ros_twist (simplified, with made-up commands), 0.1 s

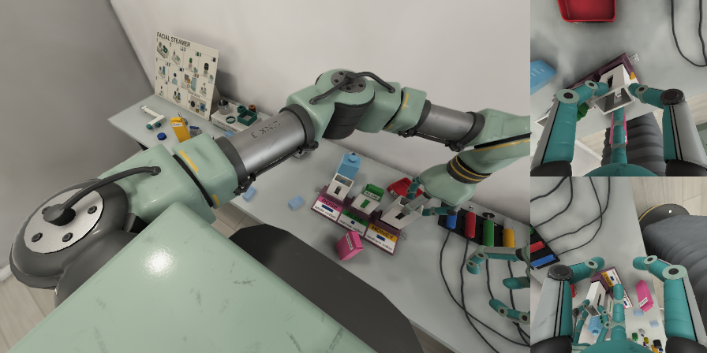R 367 -278 199, 0 1 -100, -64 77 0, 48, tips 0 -32 147, 28 16 146, -28 16 147. L 504 -147 143, 0 1 -100, 1 -100 -1, 35, tips 0 25 146, 22 -13 146, -23 -13 146. Base. Camera 86 39 602, 48 34 -81, 58 -82 0

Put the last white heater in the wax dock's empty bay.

right_twist: {linear: {x: 0.000, y: 0.000, z: 0.000}, angular: {x: 0.00, y: 0.00, z: 0.00}}
right_gripper: {position: 0.048}
right_thumb: {thumb_x: 0.000, thumb_y: 0.000, thumb_z: 0.000}
right_index: {index_x: 0.000, index_y: 0.000, index_z: 0.000}
right_middle: {middle_x: 0.000, middle_y: 0.000, middle_z: 0.000}
left_twist: {linear: {x: 0.001, y: -0.004, z: -0.024}, angular: {x: 0.00, y: 0.00, z: 0.00}}
left_gripper: {position: 0.020}
left_thumb: {thumb_x: 0.000, thumb_y: 0.000, thumb_z: 0.000}
left_index: {index_x: 0.000, index_y: 0.000, index_z: 0.000}
left_middle: {middle_x: 0.000, middle_y: 0.000, middle_z: 0.000}
cmd_vel: {linear: {x: 0.000, y: 0.000}, angular: {z: 0.00}}
